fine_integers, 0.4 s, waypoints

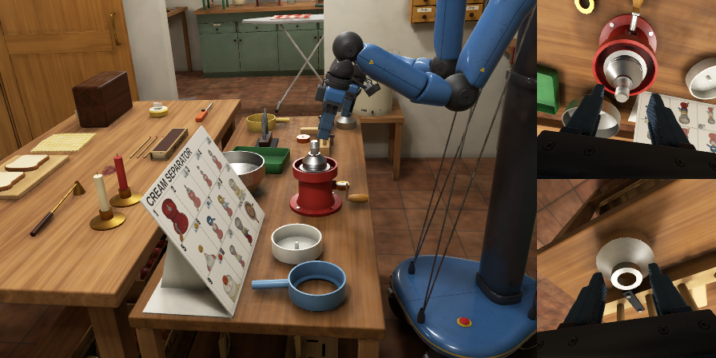R 338 -465 66, 22 -12 -97, 50 87 0, 55. L 574 170 225, 26 -7 -96, 23 97 -1, 56. Base. Camera 840 1378 664, -8 -90 -42, -99 12 -6
33779,-46538,6576,7407,27945,-939,5505,57386,17017,22541,3331,28494,-566,5556,0,0,0

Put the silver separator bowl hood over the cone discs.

33978,-46562,5976,7407,27926,-953,5505,52015,22688,23541,-86,27879,1,5553,5,41,-1
